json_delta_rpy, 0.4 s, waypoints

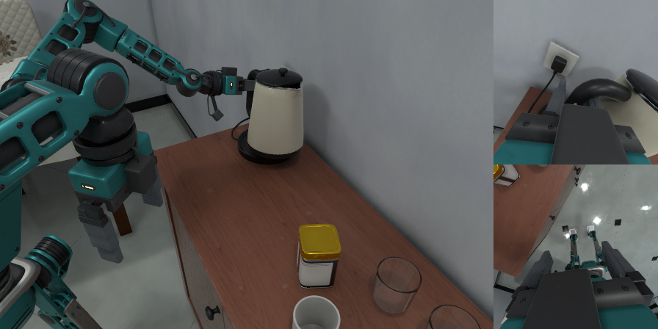R 408 40 327, 0 0 -100, 0 -100 0, 94. L 369 722 189, 73 64 -24, 68 -66 32, 36. Camera 684 -247 716, -27 73 -63, 94 33 -3

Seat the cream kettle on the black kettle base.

{"right": {"position": {"x": -0.6, "y": -0.9, "z": 0.3}}, "left": {"position": {"x": -44.5, "y": 41.9, "z": -4.2}, "rotation": {"roll": 3.2, "pitch": -0.8, "yaw": 1.1}, "grip": 0.00}}
